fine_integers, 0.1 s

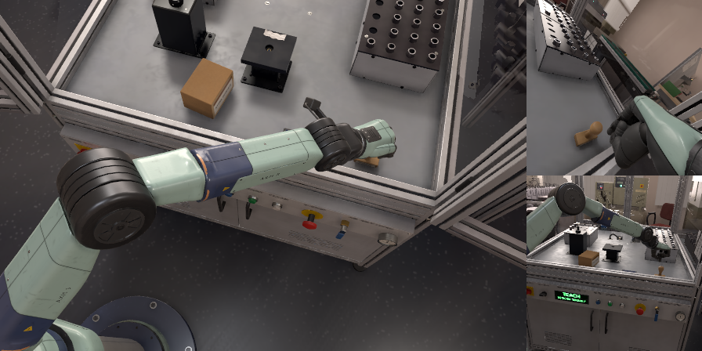R 646 -543 874, 17 -20 -97, 66 -70 26, 0, tips 21 44 80, 17 47 124, 6 43 75, -10 40 66, -22 39 60. Camera 167 -399 1683, 39 8 -92, 28 -96 3
64641,-54288,87362,26857,10673,1175,0,2084,4411,8017,1745,4670,12417,609,4339,7472,-1001,4039,6619,-2227,3895,5978

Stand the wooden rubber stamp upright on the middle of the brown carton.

67393,-55470,87633,27931,10101,920,0,2110,4428,8039,1674,4841,12533,612,4327,7476,-983,4023,6673,-2254,3877,6009
